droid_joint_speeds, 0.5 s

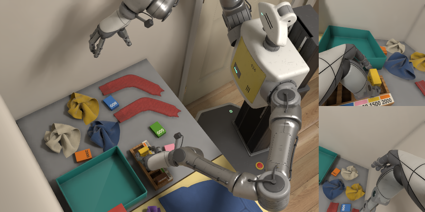R joints 154 40 -132 82 132 -56 48, 677 -80 484, 0 0 -100, 100 0 0, 104, tips 9 -10 133, 25 112 135, 7 113 135, -11 113 131. L joints 81 73 -90 115 -144 27 -52, 633 150 75, 18 -72 -67, -97 -24 0, 25, tips 14 -20 134, 17 -75 136, 7 -48 71, -11 -46 63. Torso joints 581. Base. Camera 873 760 1504, -22 -47 -85, -94 34 6

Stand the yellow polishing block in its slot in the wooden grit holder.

[0.00, 0.00, 0.00, 0.00, 0.00, 0.00, 0.00, 0.00, 0.000, 0.000, 0.000, 0.000, 0.000, 0.000, 0.000, 0.000, 0.000, 0.000, 0.000, 0.000, -0.08, -0.02, 0.04, -0.01, -0.08, 0.01, 0.03, 0.91, 0.000, 0.000, 0.000, 0.000, 0.000, 0.000, 0.000, 0.000, 0.000, 0.000, 0.000, 0.000, 0.000, 0.000, 0.000, 0.000]
